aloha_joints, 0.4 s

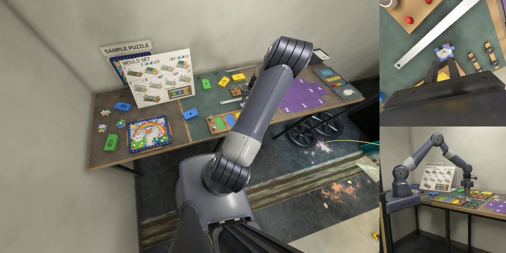R joints 35 55 71 0 53 -21, 510 -307 58, -1 0 -100, -24 -97 0, 26. Torso joints 524. Base. Camera 25 143 733, 46 -7 -89, -15 -99 0
[0.611, 0.963, 1.247, 0.002, 0.927, -0.368, 0.24, 0.524, 0.000, 0.000, 0.000]

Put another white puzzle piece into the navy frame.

[0.617, 0.998, 1.201, 0.002, 0.938, -0.374, 0.24, 0.524, 0.000, 0.000, 0.000]
